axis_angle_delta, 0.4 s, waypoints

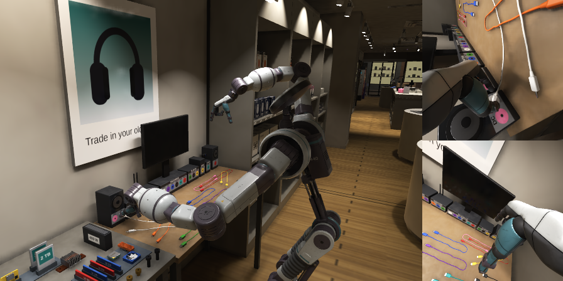R 584 -141 508, 0 0 -100, 100 0 0, 85, tips 21 -14 152, 22 129 153, 8 55 93. L 817 506 58, 75 17 -64, -3 98 22, 18, tips 21 -31 153, 23 -83 155, 8 -55 87. Base. Camera -321 1540 835, 49 -84 -24, -86 -50 1

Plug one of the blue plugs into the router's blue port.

right position: 0.0 0.0 0.0; gripper: 8.6; thumb: 0.0 0.0 0.0; index: 0.0 0.0 0.0; middle: 0.0 0.0 0.0
left position: -0.4 -0.3 0.6; rotation: -0.71 -0.01 0.71 0.7; gripper: 1.6; thumb: 0.0 -0.1 0.0; index: 0.0 0.0 0.0; middle: 0.0 0.1 0.6
base: 0.0 0.0 0.0
